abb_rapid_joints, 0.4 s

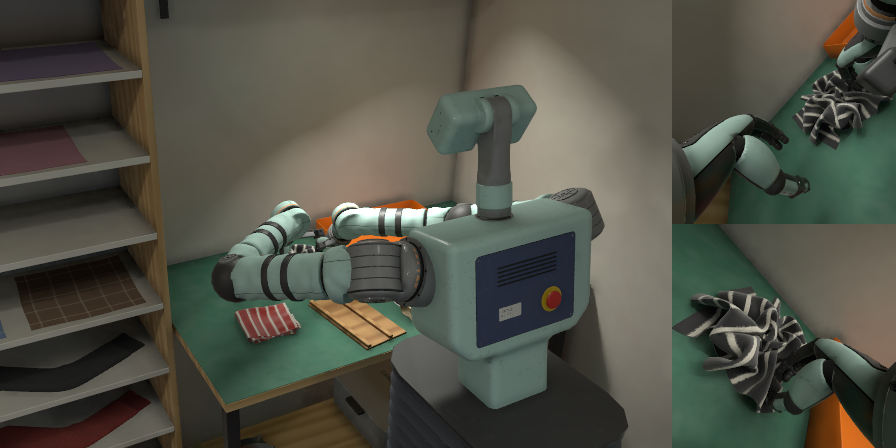R joints 77 9 -57 44 48 -70 77, 672 16 13, 1 0 -100, 100 0 1, 25, tips 12 19 104, 18 57 105, 4 56 105. L joints 65 51 -56 95 60 -79 82, 623 180 87, 7 0 -100, -100 1 -7, 52, tips 13 -7 105, 18 -71 106, 3 -71 105. Torso joints 197. Base. Camera -886 870 1013, 78 -44 -44, -48 -87 2
T_ROB_R: MoveAbsJ [76.8,8.6,-56.9,44.4,47.9,-70.4,76.5], vmax, fine, tool0;
T_ROB_R: g_MoveTo 24.8;
T_ROB_R: Set_thumb [12.0,19.3,104.2];
T_ROB_R: Set_index [17.5,57.0,105.1];
T_ROB_R: Set_middle [3.6,56.4,105.2];
T_ROB_L: MoveAbsJ [65.4,51.0,-55.6,94.9,60.2,-78.9,82.2], vmax, fine, tool0;
T_ROB_L: g_MoveTo 51.6;
T_ROB_L: Set_thumb [12.5,-7.2,104.6];
T_ROB_L: Set_index [17.8,-71.3,105.5];
T_ROB_L: Set_middle [3.4,-71.4,105.4];
Set_torso [196.8];
Set_base [0.0,0.0,0.0];

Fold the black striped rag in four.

T_ROB_R: MoveAbsJ [76.8,8.3,-57.2,43.6,47.5,-69.6,76.3], vmax, fine, tool0;
T_ROB_R: g_MoveTo 15.3;
T_ROB_R: Set_thumb [12.8,20.5,104.4];
T_ROB_R: Set_index [17.5,49.5,105.2];
T_ROB_R: Set_middle [3.6,48.5,105.3];
T_ROB_L: MoveAbsJ [65.5,50.9,-55.6,94.7,60.2,-78.8,82.1], vmax, fine, tool0;
T_ROB_L: g_MoveTo 51.8;
T_ROB_L: Set_thumb [12.6,-7.0,104.6];
T_ROB_L: Set_index [17.8,-71.5,105.5];
T_ROB_L: Set_middle [3.4,-71.6,105.4];
